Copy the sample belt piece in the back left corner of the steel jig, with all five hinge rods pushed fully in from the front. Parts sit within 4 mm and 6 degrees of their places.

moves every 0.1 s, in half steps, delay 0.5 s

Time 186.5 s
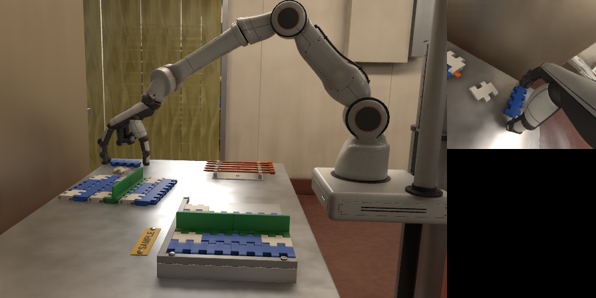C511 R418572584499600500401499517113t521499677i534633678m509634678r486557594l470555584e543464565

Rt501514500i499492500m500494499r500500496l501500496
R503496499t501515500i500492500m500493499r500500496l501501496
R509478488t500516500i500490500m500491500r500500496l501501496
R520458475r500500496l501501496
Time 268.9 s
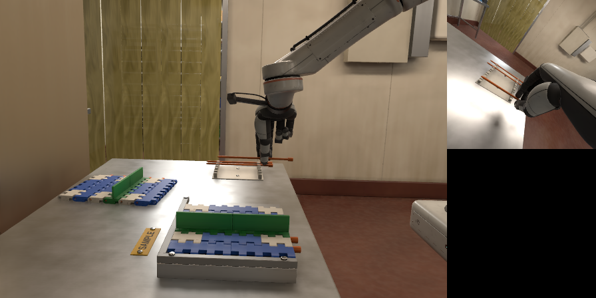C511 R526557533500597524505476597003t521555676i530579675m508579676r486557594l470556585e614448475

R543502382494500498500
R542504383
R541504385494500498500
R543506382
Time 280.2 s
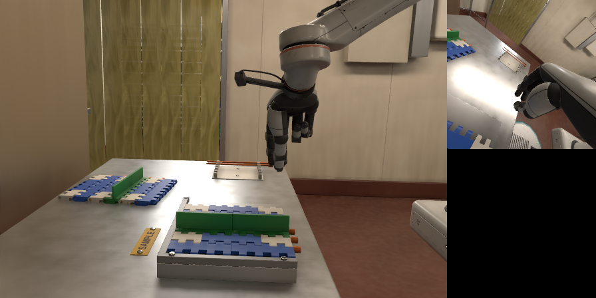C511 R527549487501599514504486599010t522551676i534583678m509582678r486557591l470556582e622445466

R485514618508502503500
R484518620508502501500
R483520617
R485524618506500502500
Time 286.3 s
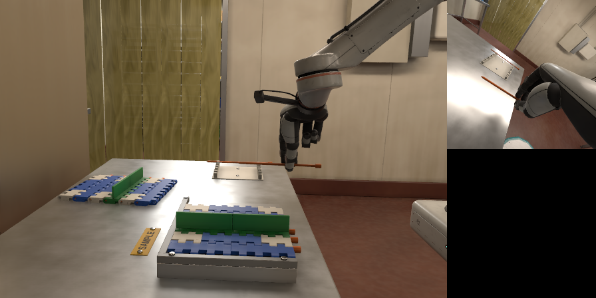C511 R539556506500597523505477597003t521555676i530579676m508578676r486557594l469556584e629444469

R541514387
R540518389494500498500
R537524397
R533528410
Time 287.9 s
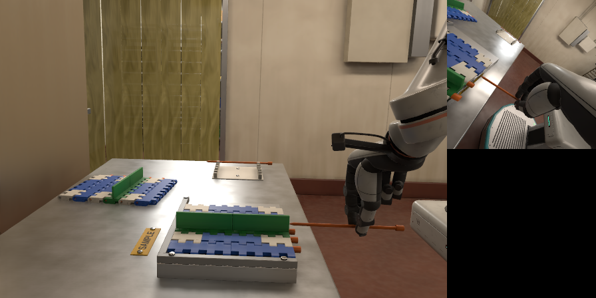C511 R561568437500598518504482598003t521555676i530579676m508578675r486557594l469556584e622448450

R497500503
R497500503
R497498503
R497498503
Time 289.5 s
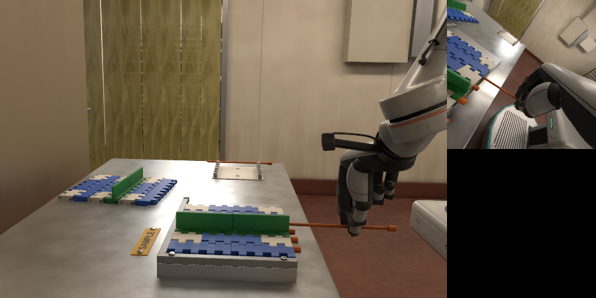C511 R557569437500598518504482598003t521555676i530579676m508578675r486557594l469556584e621448449

R499500502500498500500
hold
hold
hold
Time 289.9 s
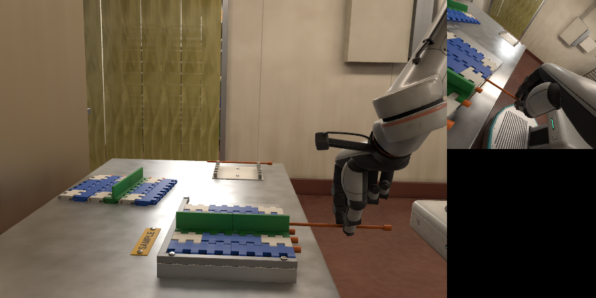C511 R555568438500598518504482598003t521555676i530579676m508578675r486557594l469556584e620449449

hold
R501498503
R502498505
hold
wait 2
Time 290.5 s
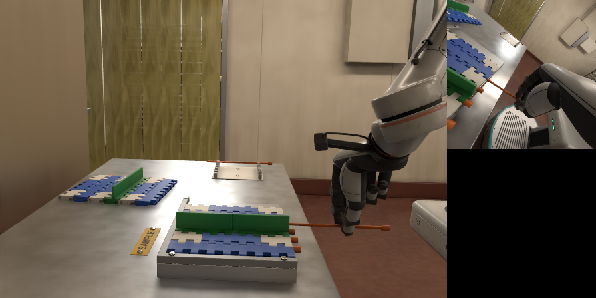C511 R554569438500598518503482598003t521555676i530579676m508578675r486557594l469556584e619449449

R482498502
R461498503
R452500504499502497500
R449500505
R447498504
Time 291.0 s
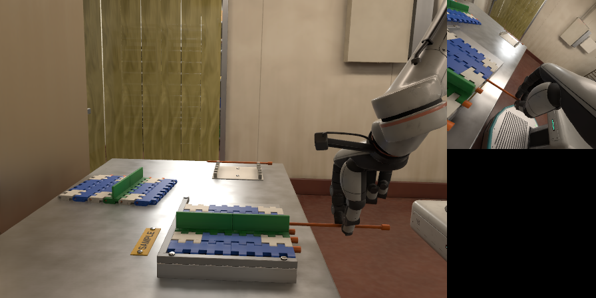C511 R555568438500598518503482598003t521555676i530579676m508578675r486557594l469556584e620449449

R449498505
R456500503
R464500504
R480498503
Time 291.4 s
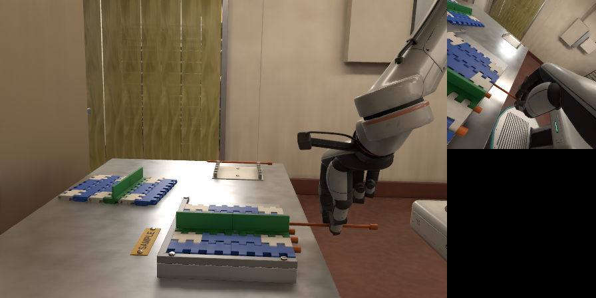C511 R548568438501598518504482598003t521555676i530579676m508578676r486557594l469556584e615451447

hold
hold
hold
Rt500502499
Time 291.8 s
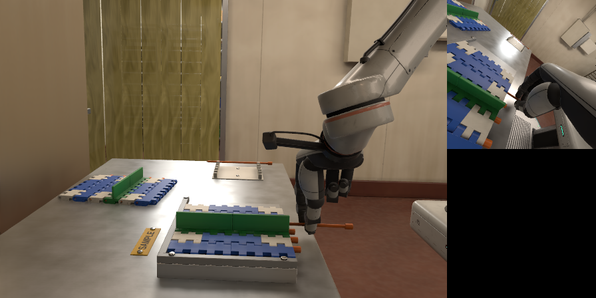C511 R536569439502598517504483598003t521555676i530578675m508578676r486557594l469556584e609454445

Rt500501500i500499500m500499500
Rt500499500i500501500m500501500
Rt500499500i500502500m500502500
Rt500498500i500502500m500503500
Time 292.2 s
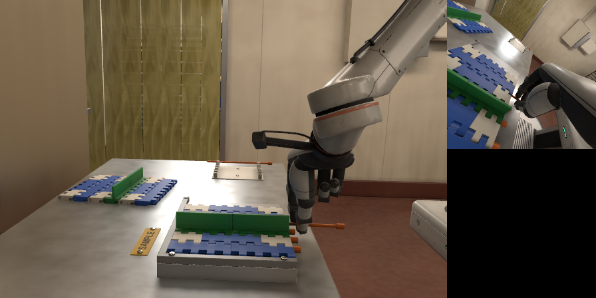C511 R534568439501598517504483598003t521555676i530578675m508578676r486557594l469556584e607455445

Rt500497500i500503500m500503500
Rt500494500i501504501m500504501
Ri502505501m501504501
R506498502t500496501i502504502m501504502
R528498499t500497501
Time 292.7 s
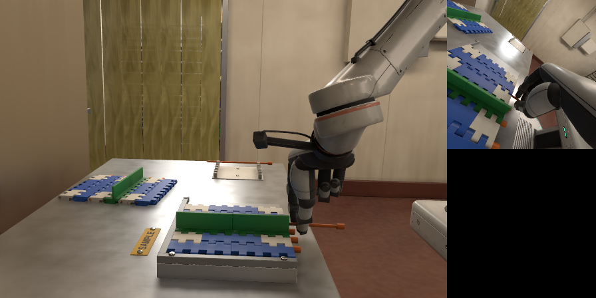C511 R534568439501598517504483598005t521553676i530579676m508579676r486557594l469556584e607454445

R554498498i501502501m500502501
R575498499
R584498498m500501500
R586496497492500499500m500501500
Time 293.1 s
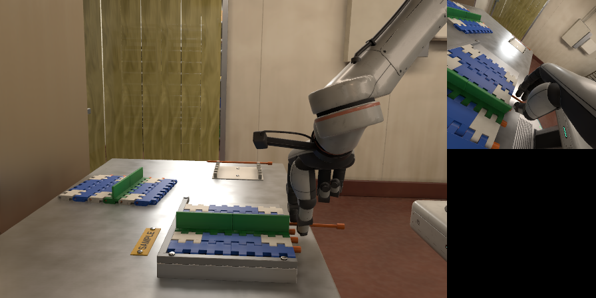C511 R534568439501598517504483598014t521548676i531584676m508584676r486557594l469556584e607454445

R581496493485500499500
R555496484487502500500
R522498474492502499500
R483498481
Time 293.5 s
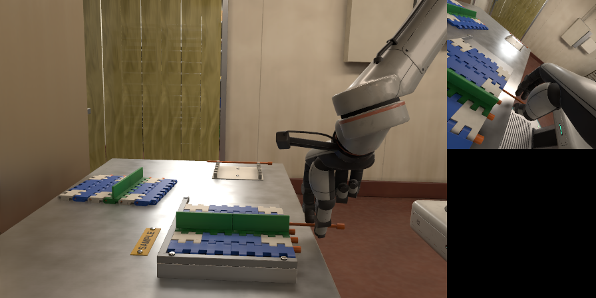C511 R544568439501599517504483598020t521546677i533587678m509587678r486557594l469556584e614451447

R455498494
R439500504499500497500
R434500506
R432500505
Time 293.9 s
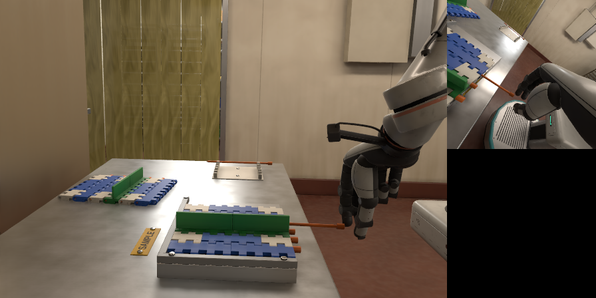C511 R560568436499599510504490599021t521545677i533587678m509588678r486557594l469556584e625446453

R437500505
R452498504
R469498504
R480498503
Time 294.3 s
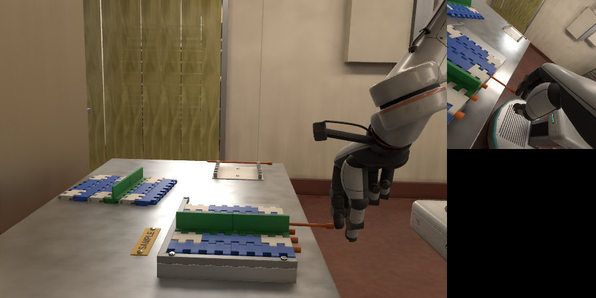C511 R552568433500600509504491600021t521545677i533587678m509588678r486557594l469556584e620448450

R484498503
R491498501
hold
hold
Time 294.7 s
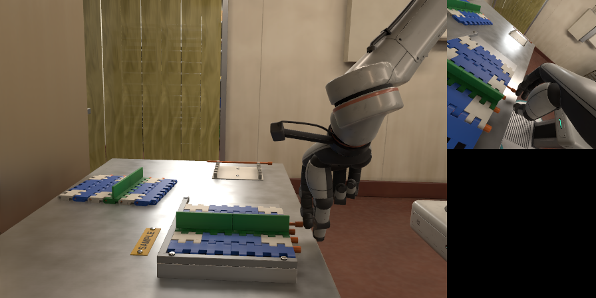C511 R539568434501600508504492600021t521545677i533587678m509588678r486557594l469556584e612452447

hold
R499498502
R497498503
hold
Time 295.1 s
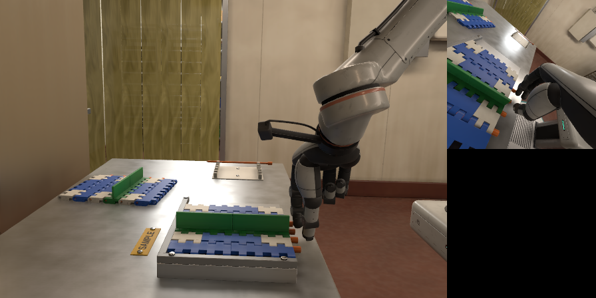C511 R535568434501600508504492600021t521545677i533587678m509588678r486557594l469556584e610453447

hold
Ri501501500
hold
Ri501501501
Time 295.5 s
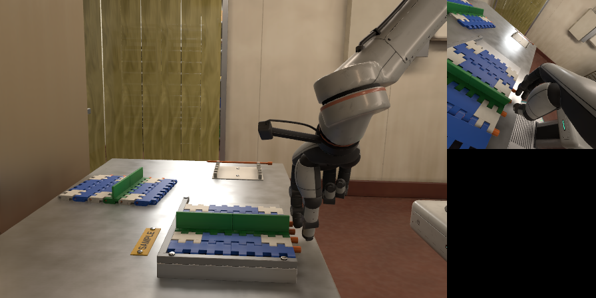C511 R535568434500600508504492600021t521545677i533587678m509588678r486557594l469556584e610453447

hold
R504498501t500505500i500497500m500495500
R510500502i500496500
R514490507t500501500i500498500m500499500
R508466520t500502499i500497499m500500499r500500498l501500499
R498450546t500503499m500500499r500500497l501500498
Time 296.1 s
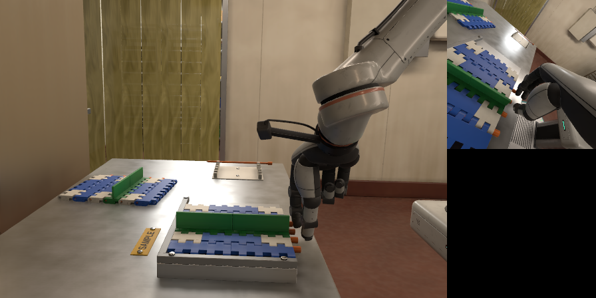C511 R535568434500600508504492600021t521545677i534587678m509588678r486557594l469556584e610453447

R490448581503500499500t500501500i500499500m500499500r500500501l501500500
R487456608504500499500t500501500r500500499l500500499
R484468620504502499500r500500499l500500499
R485476624506502500500i500499500m500499500r500500497l500500498
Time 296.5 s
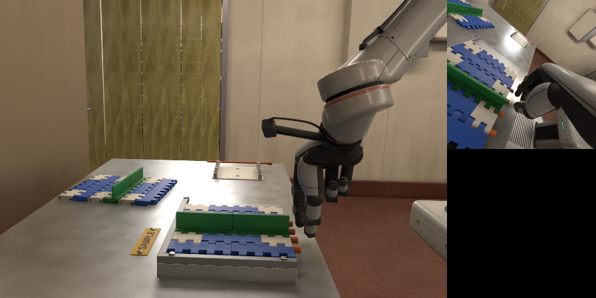C511 R536566435500600508504492600014t521549677i534584678m509584678r486557594l469556584e611452447

R484484626506500500500l501500498
R484488626506500500500t500501500r500501498
R484492626508500501500t500499500i500501500r500500503l500500503
R483494628508500501500i500501500r500500503l500500503
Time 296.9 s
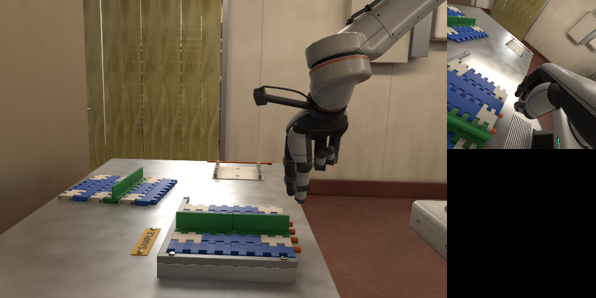C511 R534556454500600509504491600011t521551676i534583678m509584678r486557592l470556583e618448456

R483498628r500500503
R483500628508500501500r500500502l501500501
R484504626
R482506625508500503500
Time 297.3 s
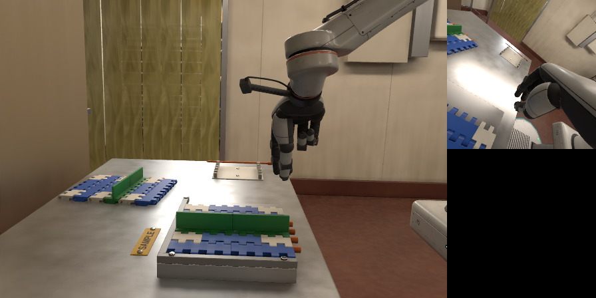C511 R530553482501599512504488599010t521551676i534582678m509583677r486558589l470556581e621446464

R482506627508502503500
R482508625508502501500
R484510626508500501500
R484514626508500503500
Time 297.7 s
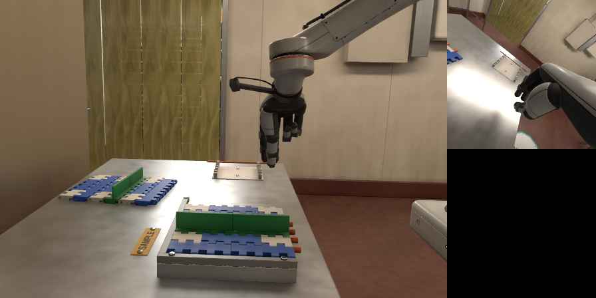C511 R526553510502599515504485599011t521550676i534583678m509583677r486557594l470556584e620446470

R484516626508500503500
R484520622508500501500
R484526615508500501500
R485530599508500503500
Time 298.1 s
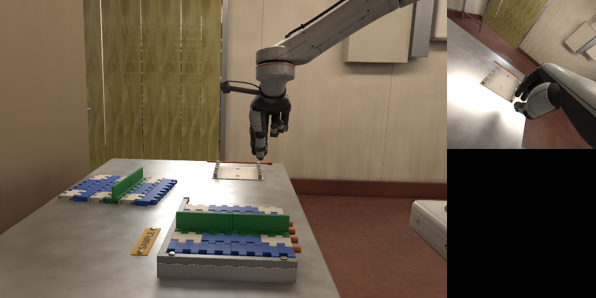C511 R522554538502598518504482598011t521550676i534583678m509583677r486557594l470556584e614448476

R492530569
R496524539
hold
hold
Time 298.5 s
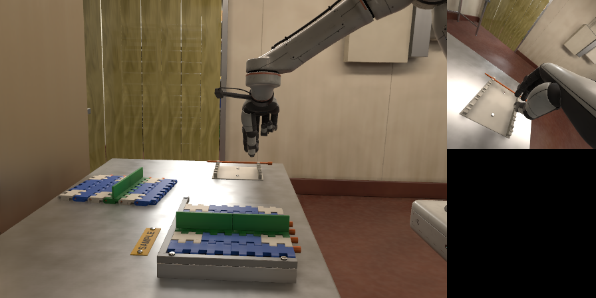C511 R518558566502598521504479598012t521550676i534583678m509583677r486557594l470556584e606452485

hold
R500500500
R501506498
R503514492502502501500
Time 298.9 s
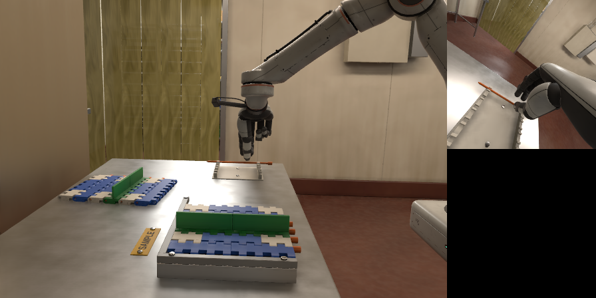C511 R516564580502597522504478597012t521550676i534583678m509583677r486557594l470556584e599457492

R503518491
R502518494
R503516499502500501500
R503516499
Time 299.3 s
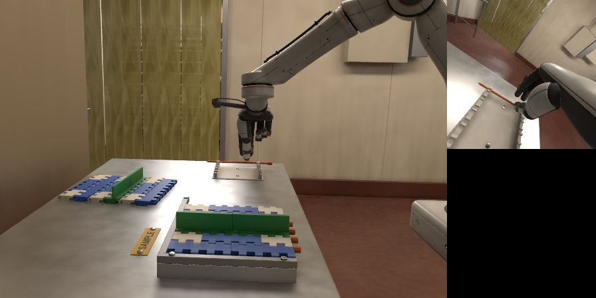C511 R516564580501597523504477597012t521550676i534583678m509583677r486557594l470556584e599458493

R503512499
hold
hold
hold
